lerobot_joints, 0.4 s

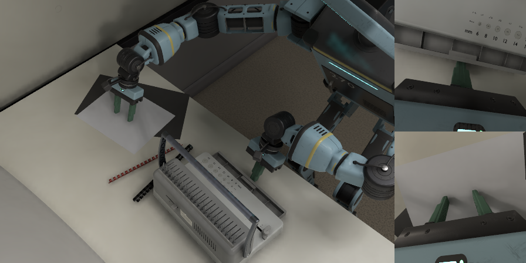R joints 106 60 -73 57 -94 67 -12, 634 -568 757, 32 4 -95, 12 -99 -1, 54. L joints 113 4 -91 93 -123 87 85, 519 -65 762, 37 -3 -93, -8 -100 0, 0. Torso joints 298. Camera 1242 394 1988, -46 -45 -77, -70 71 0
{"right_j1.pos": 105.6, "right_j2.pos": 60.2, "right_j3.pos": -73.4, "right_j4.pos": 57.3, "right_j5.pos": -93.8, "right_j6.pos": 67.2, "right_j7.pos": -11.7, "right_grip.pos": 49, "left_j1.pos": 112.6, "left_j2.pos": 4.2, "left_j3.pos": -90.8, "left_j4.pos": 93.2, "left_j5.pos": -122.9, "left_j6.pos": 87.2, "left_j7.pos": 85.3, "left_grip.pos": 0, "t1.pos": 298.3}

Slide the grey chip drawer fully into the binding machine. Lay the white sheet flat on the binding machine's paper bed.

{"right_j1.pos": 105.1, "right_j2.pos": 59.8, "right_j3.pos": -73.5, "right_j4.pos": 56.5, "right_j5.pos": -93.6, "right_j6.pos": 66.8, "right_j7.pos": -12.1, "right_grip.pos": 49, "left_j1.pos": 112.9, "left_j2.pos": 2.5, "left_j3.pos": -90.0, "left_j4.pos": 84.0, "left_j5.pos": -122.4, "left_j6.pos": 83.7, "left_j7.pos": 78.7, "left_grip.pos": 0, "t1.pos": 298.0}
